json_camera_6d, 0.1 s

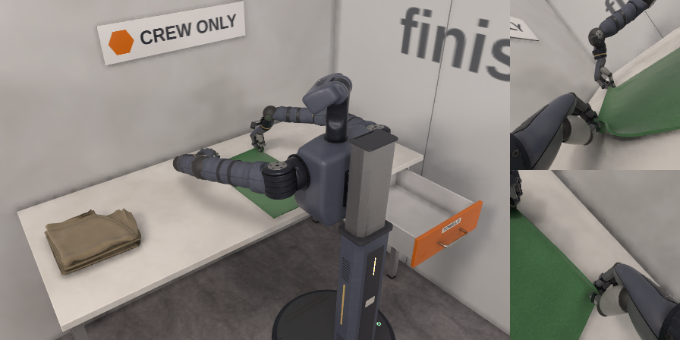R 23 -100 2215, 17 90 39, -68 -18 71, 0, tips 15 48 121, 19 60 126, 3 58 125, -12 53 122, -28 55 109. L -178 -26 2098, 40 44 80, -47 85 -23, 0, tips 17 -49 121, 19 -58 125, 3 -55 125, -13 -51 122, -28 -53 109. Base. Camera 1877, -4 -86 -51
{"right": {"position": [0.023, -0.100, 2.215], "rotation": [-0.716, 0.386, -0.582, -0.677, -0.185, 0.712], "gripper": 0.000, "thumb": [0.015, 0.048, 0.121], "index": [0.019, 0.060, 0.126], "middle": [0.003, 0.058, 0.125], "ring": [-0.012, 0.053, 0.122], "little": [-0.028, 0.055, 0.109]}, "left": {"position": [-0.178, -0.026, 2.098], "rotation": [0.784, 0.286, -0.550, -0.473, 0.850, -0.232], "gripper": 0.000, "thumb": [0.017, -0.049, 0.121], "index": [0.019, -0.058, 0.125], "middle": [0.003, -0.055, 0.125], "ring": [-0.013, -0.051, 0.122], "little": [-0.028, -0.053, 0.109]}, "base": [0.000, 0.000, 0.000]}

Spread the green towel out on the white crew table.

{"right": {"position": [0.024, -0.102, 2.216], "rotation": [-0.718, 0.385, -0.579, -0.676, -0.187, 0.713], "gripper": 0.005, "thumb": [0.015, 0.034, 0.124], "index": [0.021, 0.060, 0.125], "middle": [0.004, 0.061, 0.125], "ring": [-0.012, 0.061, 0.122], "little": [-0.028, 0.062, 0.109]}, "left": {"position": [-0.180, -0.027, 2.096], "rotation": [0.787, 0.286, -0.547, -0.472, 0.850, -0.234], "gripper": 0.002, "thumb": [0.015, -0.036, 0.124], "index": [0.021, -0.059, 0.125], "middle": [0.004, -0.059, 0.125], "ring": [-0.013, -0.060, 0.122], "little": [-0.028, -0.061, 0.109]}, "base": [0.000, 0.000, 0.000]}
